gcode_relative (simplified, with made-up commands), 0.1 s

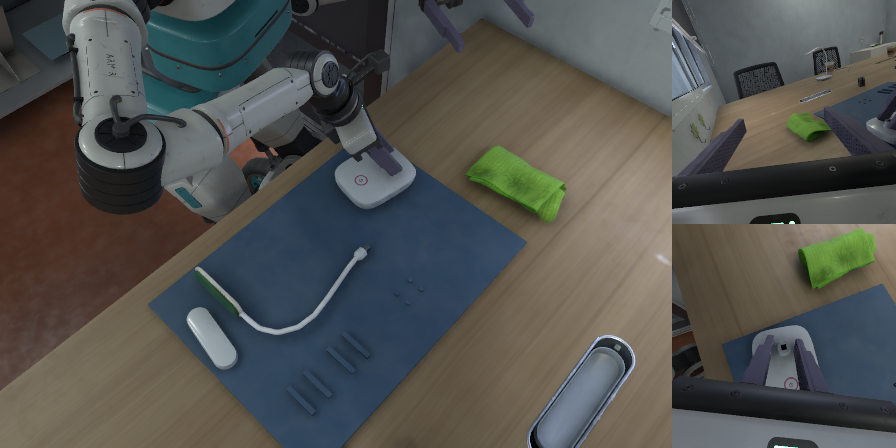R 427 -104 47, 37 34 -86, 67 -74 -1, 34. L 507 156 158, 75 -65 -7, -66 -75 -8, 128. Base. Camera 625 -724 802, -24 50 -83, 90 43 0

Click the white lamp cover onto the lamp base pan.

T1 G91 G1 X0.3 Y0.0 Z2.1
